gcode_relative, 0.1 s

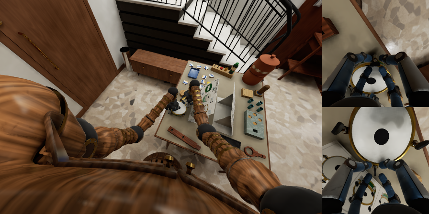R 750 -70 77, 0 -1 -100, 100 7 0, 37, tips 0 -28 179, 28 -1 179, 0 28 179, -28 0 179. L 626 82 78, 1 0 -100, -7 100 0, 37, tips 0 28 179, 28 0 179, 0 -28 179, -28 0 179. Base. Camera 102 20 1018, 48 15 -86, 29 -96 0

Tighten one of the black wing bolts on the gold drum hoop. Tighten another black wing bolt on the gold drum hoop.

T1 G91 G1 X-0.6 Y-0.1 Z-0.1 A0.0 B0.0 C0.0 S37.0
T2 G91 G1 X0.2 Y-0.3 Z0.1 A0.0 B0.0 C0.0 S36.5
